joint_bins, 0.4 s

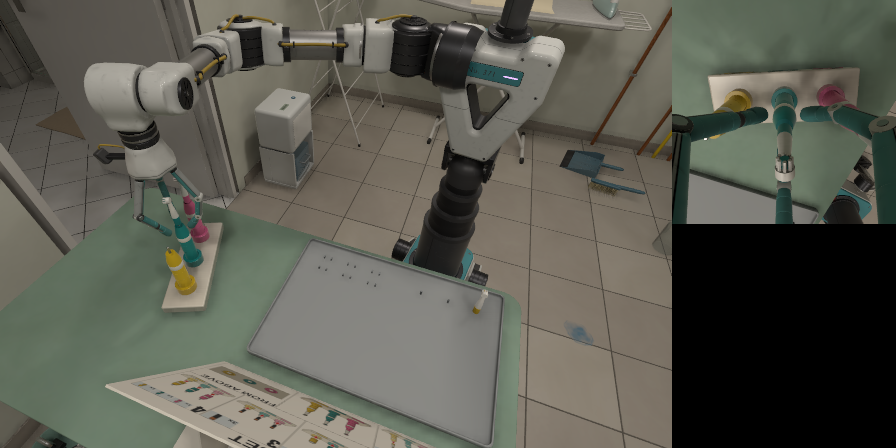R joints 98 63 -82 91 90 -99 -153, 618 -459 148, 0 -1 -100, -100 -1 0, 38, tips 0 -25 199, 22 13 199, -22 13 199. Torso joints 269. Base. Camera 912 95 704, -60 -35 -72, -51 86 1

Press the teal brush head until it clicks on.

115 129 117 129 122 150 128 56 128 128 128 128 128 128 128 128 128 128 128 128 128
